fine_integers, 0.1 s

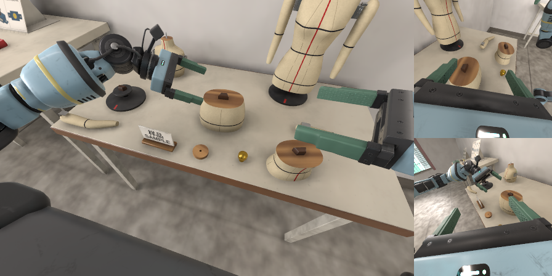R 459 -86 300, 34 91 -24, 93 -36 -3, 110. L 607 157 208, 26 -89 -38, -96 -22 -14, 110. Base. Head 17 51. Camera 223 22 478, 60 18 -78, 29 -96 0
45933,-8634,30033,-16874,-11347,-12949,11000,60694,15692,20793,16580,-14552,12527,11000,0,0,0,2909,8972

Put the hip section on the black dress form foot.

45926,-8627,30034,-16873,-11347,-12943,11000,60657,15863,19750,16900,-14873,11986,11000,0,0,0,2909,8972
